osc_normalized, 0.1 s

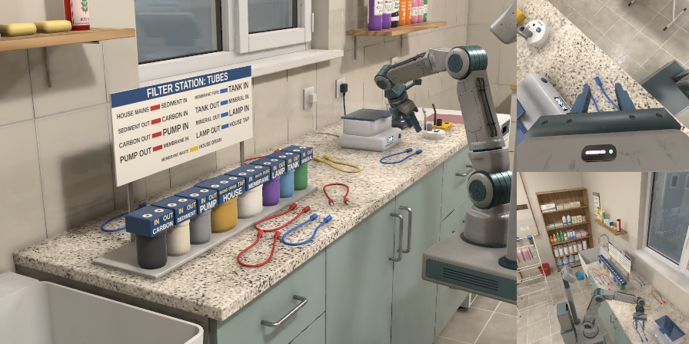R 461 -269 1013, -21 -52 -83, -85 52 -11, 45. Base. Camera -689 1969 1523, 62 -74 -26, -77 -64 -2

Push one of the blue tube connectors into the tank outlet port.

[0.012, -0.064, -0.083, -0.066, 0.067, 0.165, 0.18, 0.000, 0.000, 0.000]
